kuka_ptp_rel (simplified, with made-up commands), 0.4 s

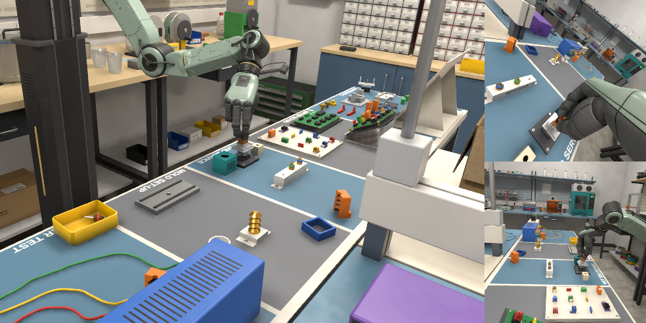R joints 2 29 83 -41 -103 73, 666 -153 970, 1 -6 -100, 4 -100 6, 5, tips 20 43 149, 31 68 150, 8 67 150, -14 52 67. Torso joints 728. Camera 1037 -1266 1412, -29 86 -41, 94 34 6

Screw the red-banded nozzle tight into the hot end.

PTP_REL {A1 -0.28, A2 3.78, A3 -6.66, A4 -0.88, A5 -4.77, A6 9.68}
GRIP(7.3)
SET_thumb({thumb_x -1.5, thumb_y -15.6, thumb_z 4.8})
SET_index({index_x 0.8, index_y 6.4, index_z 1.8})
SET_middle({middle_x 0.4, middle_y 7.0, middle_z 2.5})
